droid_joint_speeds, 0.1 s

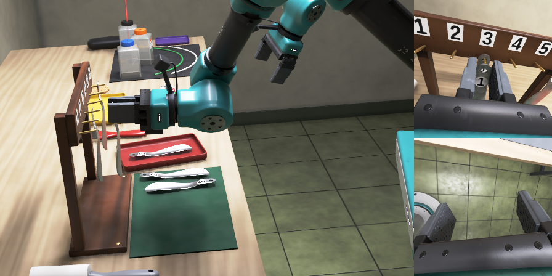R joints 10 13 127 106 -18 19, 472 -315 964, 48 -9 -87, 46 -82 34, 94. L joints -13 41 111 26 -72 148, 726 205 1043, 97 24 5, 24 -97 0, 22. Camera 308 1402 1512, 18 -90 -40, -98 -17 -6

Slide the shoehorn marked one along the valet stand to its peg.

[0.00, 0.00, 0.00, 0.00, 0.00, -0.01, 0.00, 0.31, -0.17, 0.18, -0.32, 0.05, 0.15, 1.00]
